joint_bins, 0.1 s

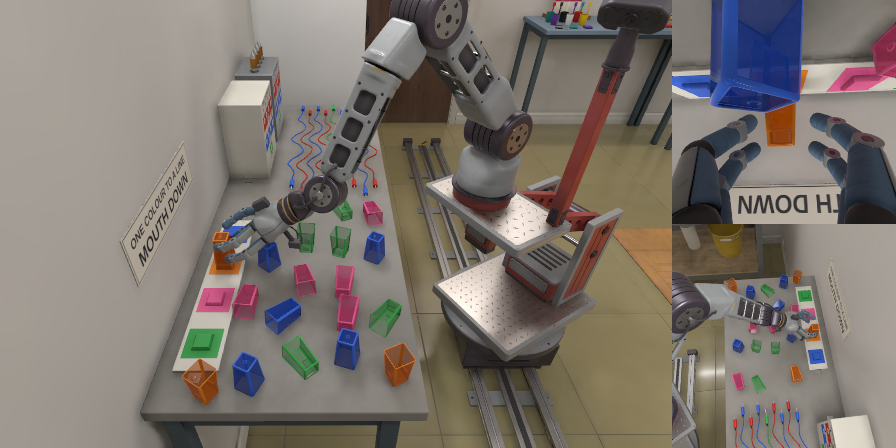R joints -4 39 111 -125 37 62, 999 -72 83, 74 -44 -51, 52 86 1, 58, tips 18 -37 147, 18 37 147, -18 37 147, -18 -37 147. Torso joints 382. Base. Camera 1152 667 680, -39 -69 -61, -87 50 0

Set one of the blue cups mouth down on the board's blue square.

118 129 124 142 140 124 118 128 128 128 128 128 128 128 128 128 128 128 128 128 128 128 128
